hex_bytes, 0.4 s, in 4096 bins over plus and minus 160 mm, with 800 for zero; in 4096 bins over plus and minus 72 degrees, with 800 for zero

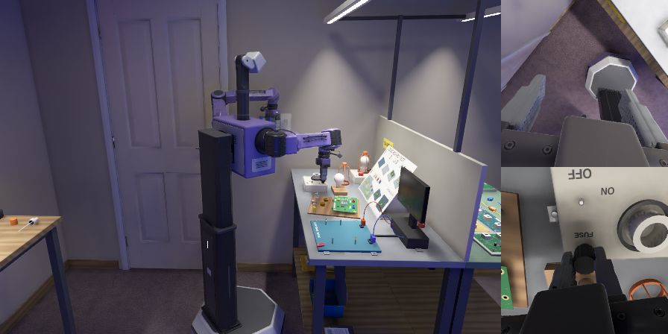R 417 645 1905, 0 100 0, -8 0 100, 26. L 136 406 2183, 0 100 0, 53 0 -85, 94. Base. Camera 731, 0 29 96, 100 1 0

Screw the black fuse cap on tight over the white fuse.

7FE7FA8028048009CCC8B800800800800800800000800800800
